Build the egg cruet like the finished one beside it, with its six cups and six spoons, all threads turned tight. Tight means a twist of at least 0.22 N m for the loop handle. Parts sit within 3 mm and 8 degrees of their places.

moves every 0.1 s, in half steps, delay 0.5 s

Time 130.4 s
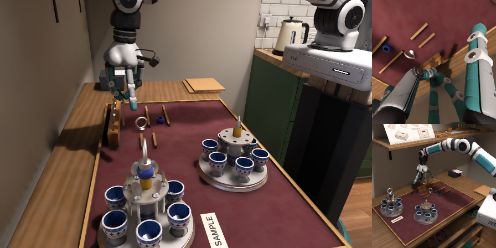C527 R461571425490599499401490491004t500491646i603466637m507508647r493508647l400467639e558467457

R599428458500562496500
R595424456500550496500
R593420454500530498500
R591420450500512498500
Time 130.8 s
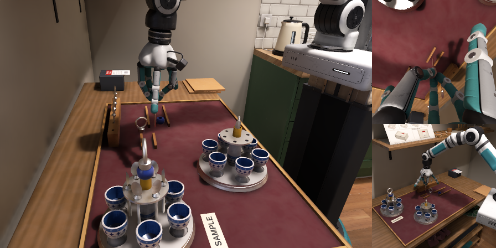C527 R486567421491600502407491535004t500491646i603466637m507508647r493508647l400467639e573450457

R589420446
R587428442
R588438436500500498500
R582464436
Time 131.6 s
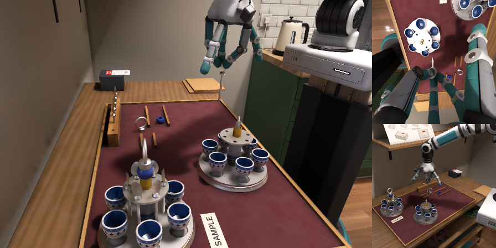C527 R528536399494600505431492572004t500491646i603466637m507508647r493508647l400467639e603434459

R502540500
R502530502
R502524504
R500522504
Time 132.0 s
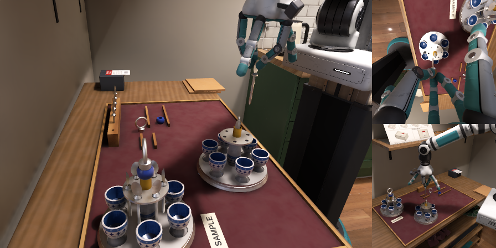C527 R540539389495600506431492572004t500491646i603466637m507508647r493508647l400467639e604435455

R500520504
R500518502
R502514502
R502510504
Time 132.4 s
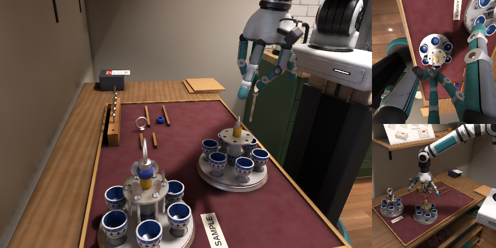C527 R540548388495600505431493572004t500491646i603466637m507508647r493508647l400467639e602436453

hold
hold
hold
hold
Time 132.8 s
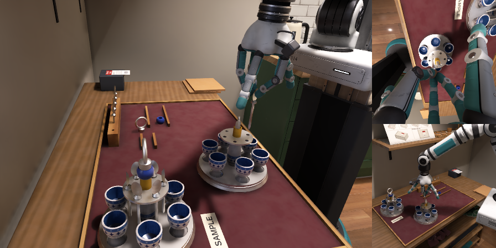C527 R540553388495600505431493572004t500491646i603466637m507508647r493508647l400467639e600437451

hold
R500498502
hold
R500498504
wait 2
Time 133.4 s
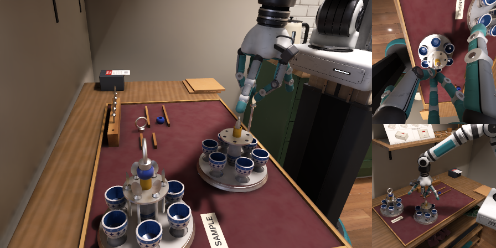C527 R540554388495600505431493572004t500491646i603466637m507508647r493508647l400467639e600437451

R502510500
R502522498
R500524498
R500518502
R502514504
R502512504m496496497r503496497l501500501
R502506502
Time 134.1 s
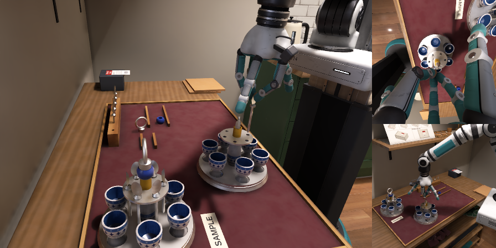C527 R540555388495600505431493572004t500491646i603466637m507508647r493508647l400467639e599438450

hold
hold
R500498504
hold
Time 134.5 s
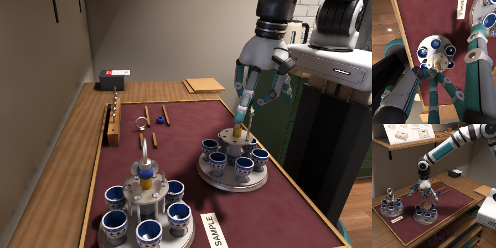C527 R540560388495600505431493572004t500491646i603466637m507508647r493508647l400467639e598439448

hold
R500514504498494500500
R500532506498490500500
R500544506496486498500
R500546506496484498500t500504498r502497498
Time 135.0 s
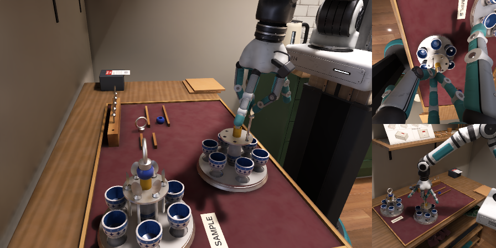C527 R540561388495600505431493572004t500491646i603466637m506508647r493508647l401467639e598439448

R500544506498488500500
R502540504
R502530502
R502518502
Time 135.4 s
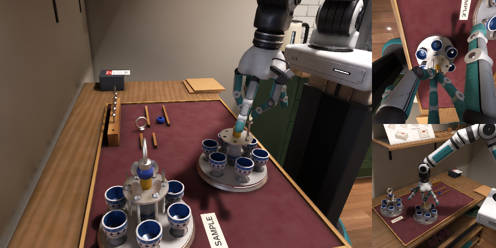C527 R540567388496600503426495567004t500491646i603466637m506508647r493508647l401467639e596441446

hold
hold
R500498502
hold
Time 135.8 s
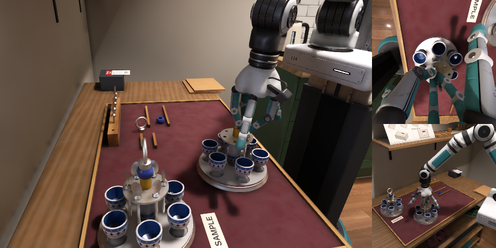C527 R540576388496600502423495563004t500491646i603466637m506508647r493508647l401467639e593444443

hold
hold
Rt500502499i501500499m498498498r502498499
R502500504t500501500i501500500m500499500r501500500
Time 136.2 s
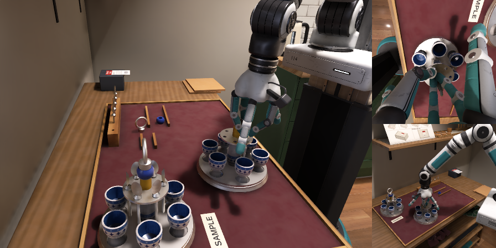C527 R540577388495600502423495563004t500491646i603466637m506508647r493508647l401467639e592445443

Rt500499500m500501500r500501500
Ri501500499m500501500r499501500
R500500502t500499500m500501500
R500496502t500498500i499500501m501501500r499501500
R500476502t500495500m503504500r497504500l499500499
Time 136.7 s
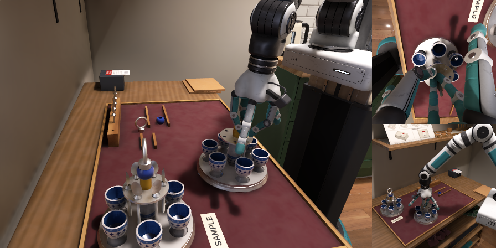C527 R540577388495600502423495564004t500491646i603467638m506508647r493508647l401467639e592445443

R500450504i505498496m503504499r498504499l493498495
R494418504i507498494m502503499l490497493
R484398506i505498496r500501500l491497493
R462414511i504499496l493498495
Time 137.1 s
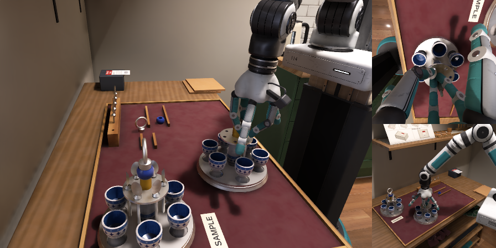C527 R540577388496600502423495564007t500489646i603467637m507509648r492509647l401467639e592445443

R436448518i505498495r501501500l495499496
R409490530m499500500r501500500
R393520541
R389532547
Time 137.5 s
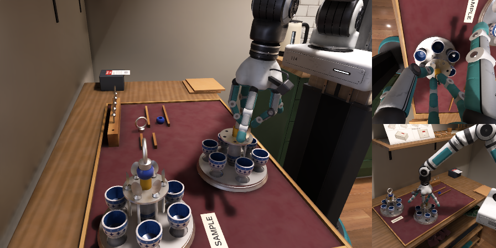C527 R538564388495600502423495563016t500485646i607465634m510513646r490513646l393465634e597439449

R391534551
R393532557
R393530559
R395528562
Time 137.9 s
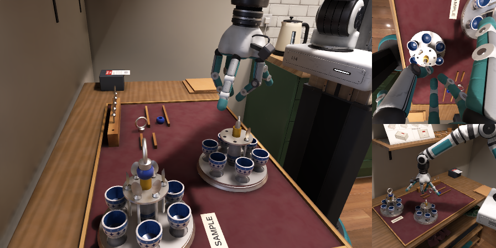C527 R523556393496600502423495564016t500484646i612463630m509513646r491513647l387464629e589443450

R394526564500492502500
R394522566500470502500
R394522566500448504500
R396522566500432506500
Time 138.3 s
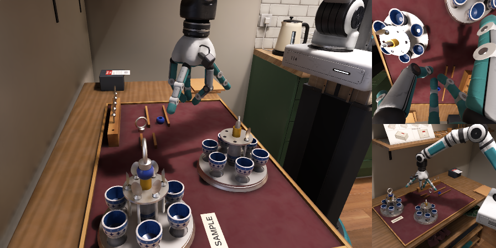C527 R501563402496600502423496564015t500484646i612463629m509513646r491513647l387464629e578450450

R396520566500424508500
R398518568502424508500
R406516564504432506500
R435512548502452506500
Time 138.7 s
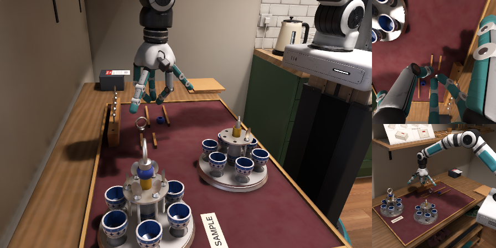C527 R474569417496600502414495551015t500484646i612463629m509513646r491513647l387464629e560465454

R465508529502472504500
R490510512502488504500
R504518502500496502500
R506522498
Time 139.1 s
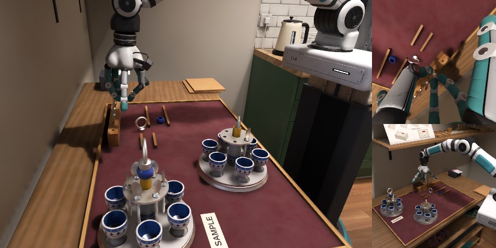C527 R451574431492600499400492498015t500484646i612463629m509513646r491513647l387464629e548483460

R504524500
R502522500
R502518500
R502514500
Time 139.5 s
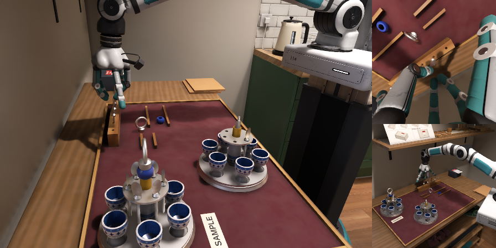C527 R444577437490599498403490480015t500484646i612463629m509513646r491513647l387464629e546488462

R502512502
R502506502
hold
hold
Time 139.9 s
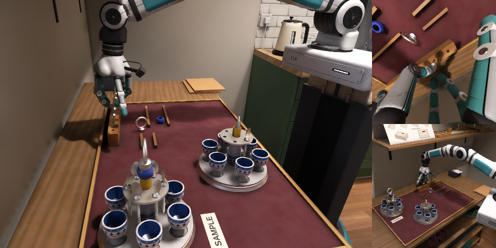C527 R444583436490599498403490479015t500484646i612463629m509513646r491513647l387464629e545490462

hold
hold
R504498500
hold
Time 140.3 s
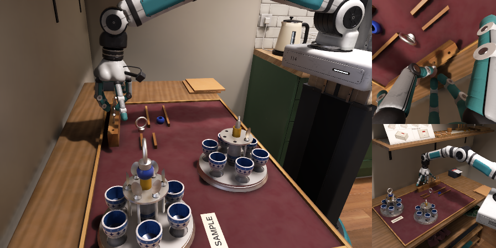C527 R444585436490599498403490479015t500484646i612463629m509513646r491513647l387464629e545491462

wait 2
R502498500r501499500
Rt500503499i498501502m499497499r502497499l502500501
R502498500t500501500i501500500m500499500r501499500l500499500
R502498500t500504501m498497501r502497500l499500499
Rt500503501m498497501r503496500l499500499
Rt500505500m497496500
Rt500505500m496495500r503495500
